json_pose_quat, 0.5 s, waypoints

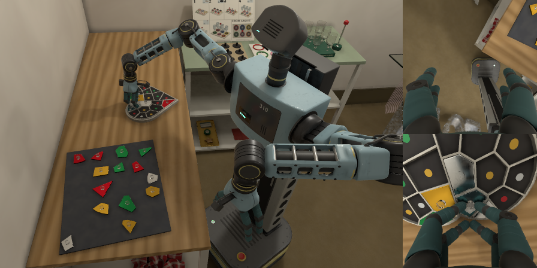R 303 -637 38, 6 -5 -100, 63 78 0, 12, tips 19 -13 131, 19 15 131, -19 7 128, -19 -8 128. L 405 245 285, 0 0 -100, 0 -100 0, 112, tips 19 66 131, 19 -66 131, -19 -66 131, -19 66 131. Base. Camera 754 520 995, -44 -56 -70, -81 58 4
{"right": {"position": [0.303, -0.637, 0.038], "rotation": [0.034, 0.332, 0.942, -0.012], "gripper": 0.012, "thumb": [0.019, -0.013, 0.131], "index": [0.019, 0.015, 0.131], "middle": [-0.019, 0.007, 0.128], "ring": [-0.019, -0.008, 0.128]}, "left": {"position": [0.405, 0.245, 0.285], "rotation": [0.000, -1.000, 0.000, 0.001], "gripper": 0.112, "thumb": [0.019, 0.066, 0.131], "index": [0.019, -0.066, 0.131], "middle": [-0.019, -0.066, 0.131], "ring": [-0.019, 0.066, 0.131]}, "base": [0.000, 0.000, 0.000]}

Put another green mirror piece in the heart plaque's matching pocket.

{"right": {"position": [0.307, -0.631, 0.063], "rotation": [0.034, 0.328, 0.944, -0.012], "gripper": 0.041, "thumb": [0.019, -0.028, 0.130], "index": [0.019, 0.028, 0.132], "middle": [-0.019, 0.028, 0.131], "ring": [-0.019, -0.027, 0.131]}, "left": {"rotation": [0.000, -1.000, 0.000, 0.000]}}
